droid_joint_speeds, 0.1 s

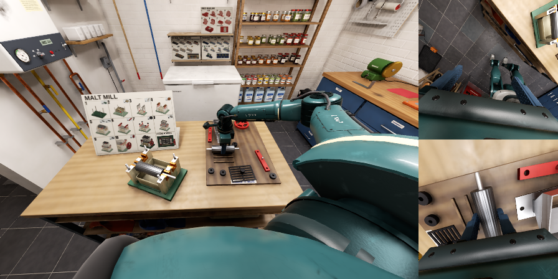R joints 76 58 -98 86 -97 70 -31, 481 -362 39, 0 0 -100, 87 -50 1, 40. L joints 128 70 -93 127 121 -108 62, 298 271 368, 0 0 -100, 0 -100 0, 110. Torso joints 484. Base. Head -32 43. Camera 100 -44 557, 62 -39 -68, -53 -85 0

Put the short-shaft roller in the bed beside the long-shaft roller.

[0.14, 0.03, -0.09, 0.06, 0.06, 0.03, 0.02, 0.73, -0.01, 0.02, -0.01, 0.02, -0.01, 0.01, 0.00, 0.00, 0.008, 0.000, 0.000, 0.00, 0.00, 0.00]
